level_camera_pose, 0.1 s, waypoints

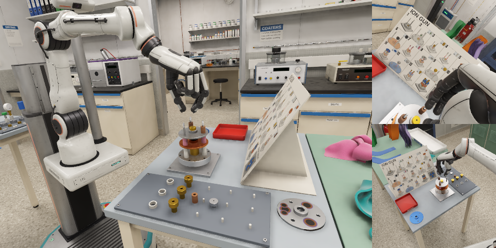R -4 168 658, 5 100 2, 98 -5 -19, 16, tips 21 48 176, 33 85 178, 9 85 178, -14 58 92, -30 55 84. Base. Camera 373, -2 33 94, 100 7 0
R499542415505600502598495481016t500500500i500500500m500500500r500500500l500500500 B500500500

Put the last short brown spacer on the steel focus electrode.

R499544408505600500594495466016i501500500m500499500r500499502 B501500500
